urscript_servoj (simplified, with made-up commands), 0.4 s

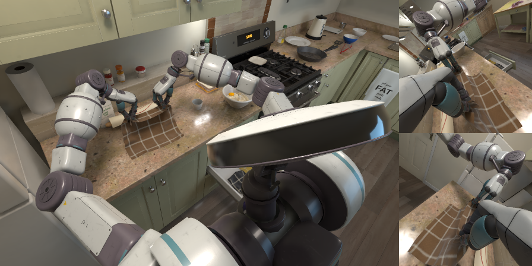R joints 102 41 -75 75 112 -73 -61, 818 -178 1101, 8 2 -100, 2 100 2, 0, tips 20 48 154, 31 63 155, 6 62 154. L joints 93 21 -56 67 93 -86 -51, 827 9 1104, 1 0 -100, 4 100 0, 0, tips 20 -49 153, 30 -64 155, 4 -59 154. Torso joints 503. Base. Camera 6 254 1796, 54 -46 -71, -62 -79 4
right: servoj([1.7828, 0.7233, -1.3170, 1.3095, 1.9549, -1.2794, -1.0621])
right: rq_move(255)
right: set_thumb([0.020, 0.048, 0.154])
right: set_index([0.031, 0.063, 0.155])
right: set_middle([0.006, 0.062, 0.154])
left: servoj([1.6284, 0.3641, -0.9705, 1.1742, 1.6216, -1.4935, -0.8944])
left: rq_move(255)
left: set_thumb([0.020, -0.049, 0.153])
left: set_index([0.030, -0.064, 0.155])
left: set_middle([0.004, -0.059, 0.154])
set_torso([0.503])
set_base([0.000, 0.000, 0.0000])

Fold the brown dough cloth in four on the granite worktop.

right: servoj([1.7618, 0.6949, -1.3211, 1.2665, 1.9311, -1.2428, -1.0452])
right: set_thumb([0.023, 0.066, 0.148])
right: set_index([0.029, 0.050, 0.150])
right: set_middle([0.006, 0.059, 0.152])
left: servoj([1.6461, 0.3172, -0.9891, 1.0288, 1.6316, -1.4984, -1.0227])
left: set_thumb([0.026, -0.085, 0.137])
left: set_index([0.028, -0.040, 0.143])
left: set_middle([0.007, -0.049, 0.148])
set_base([0.000, 0.000, -0.0001])
